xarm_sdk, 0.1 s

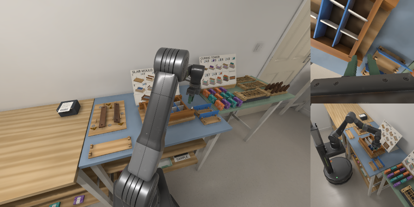R 483 -443 990, 0 1 -100, 58 -81 -1, 24. Base. Camera -85 -25 1490, 76 -20 -62, -26 -97 0
arm.set_servo_cartesian([482.9, -443.1, 990.5, -179.6, -0.2, 35.6])
arm.set_gripper_position(187)
base.move(0.0, 0.0, 0.0)

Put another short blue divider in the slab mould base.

arm.set_servo_cartesian([464.6, -480.2, 990.4, -180.2, -0.1, 49.1])
base.move(0.0, 0.1, 0.0)
